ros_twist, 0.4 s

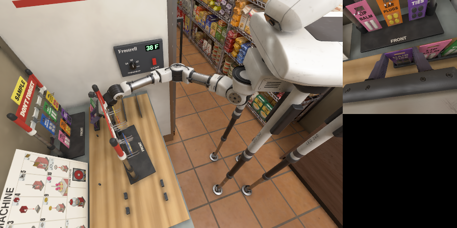R 1016 68 978, 71 29 -64, 37 -93 0, 55. Base. Camera 529 583 1683, 5 -62 -78, -100 -6 -1

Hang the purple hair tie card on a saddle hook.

twist: {linear: {x: -0.039, y: -0.009, z: 0.098}, angular: {x: 0.00, y: 0.00, z: 0.00}}
gripper: {position: 0.052}
cmd_vel: {linear: {x: 0.000, y: 0.000}, angular: {z: 0.000}}
